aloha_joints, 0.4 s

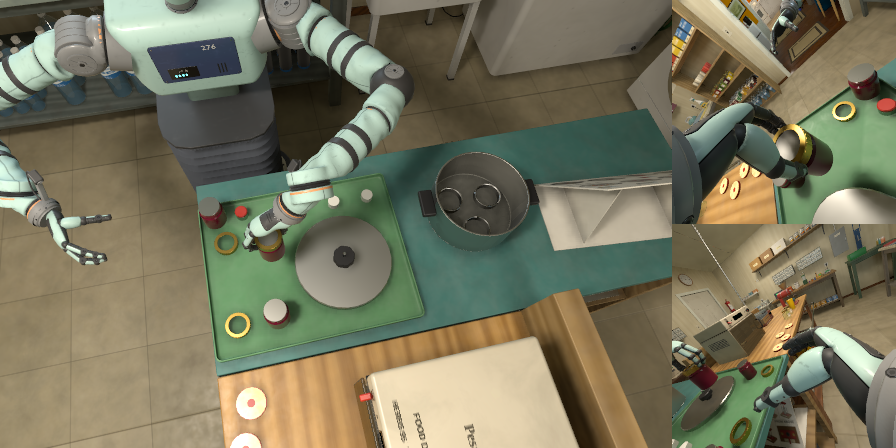R joints 6 73 -3 119 117 -25 48, 464 -247 190, 13 95 -28, 99 -13 0, 76, tips 13 -4 105, 18 84 105, 3 85 105. L joints 91 57 -69 88 133 -72 -9, 536 92 202, 0 1 -100, -23 97 1, 51, tips 12 -7 105, 18 -71 105, 3 -71 105. Torso joints 251. Base. Camera 896 135 1085, -38 11 -92, 20 98 3
[1.585, 0.989, -1.202, 1.544, 2.313, -1.255, -0.158, 0.64, 0.012, -0.007, 0.105, 0.018, -0.071, 0.105, 0.003, -0.071, 0.105, 0.104, 1.274, -0.060, 2.081, 2.047, -0.442, 0.831, 0.94, 0.013, -0.004, 0.105, 0.018, 0.084, 0.105, 0.003, 0.085, 0.105, 0.251, 0.000, 0.000, 0.000]

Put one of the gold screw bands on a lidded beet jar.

[1.779, 1.083, -1.460, 1.845, 1.719, -1.066, 0.953, 0.46, 0.014, -0.027, 0.103, 0.017, -0.058, 0.104, 0.003, -0.064, 0.104, 0.487, 1.227, -0.480, 2.085, 1.544, -0.308, 1.270, 0.97, 0.013, -0.006, 0.105, 0.018, 0.084, 0.105, 0.003, 0.085, 0.106, 0.253, 0.000, 0.000, 0.000]
